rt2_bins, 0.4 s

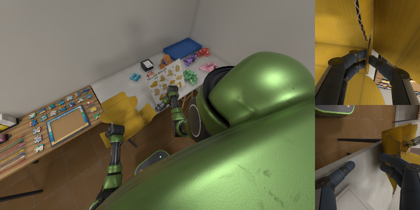R 448 -324 53, 2 79 -62, 2 62 79, 49, tips 0 -34 145, 12 32 146, -12 32 146. L 511 72 62, 47 -19 -86, 11 98 -15, 0, tips 0 8 144, 12 -6 145, -12 -5 146. Base. Camera 85 -41 925, 41 -30 -86, -59 -80 0

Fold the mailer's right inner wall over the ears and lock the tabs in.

0 128 128 128 128 128 128 155 128 128 128 128 128 128 128 128 128 125 127 125 129 114 130 255 128 129 130 128 128 128 128 128 128 128 128 128
